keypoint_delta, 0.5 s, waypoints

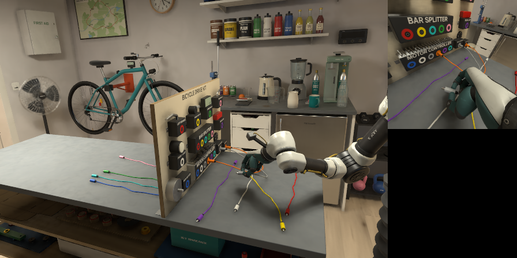R 162 482 960, -50 87 0, -3 -2 100, 1, tips 18 35 106, 19 57 108, 6 45 62, -10 43 56, -22 42 51. Base. Camera 560, -2 29 96, 100 5 0

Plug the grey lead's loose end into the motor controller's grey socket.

R440495557507501561523501548t501510495i502490494m500499501r500500500l500500500 B500500500
